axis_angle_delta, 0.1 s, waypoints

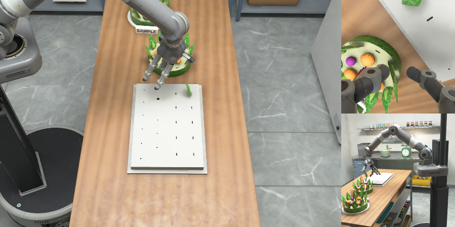R 649 -204 136, 8 27 -96, -89 -42 -19, 26, tips 0 -26 176, 30 122 160, 0 23 178, -30 124 157. Base. Camera 183 -1234 1293, 25 55 -80, 92 -40 1

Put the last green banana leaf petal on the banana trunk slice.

position: 1.7 -7.9 1.0; rotation: 0.00 0.01 -1.00 43.6; gripper: 2.7; thumb: 0.0 -0.1 0.0; index: 0.0 0.2 -0.2; middle: 0.0 0.0 0.0; ring: 0.0 -0.1 0.1
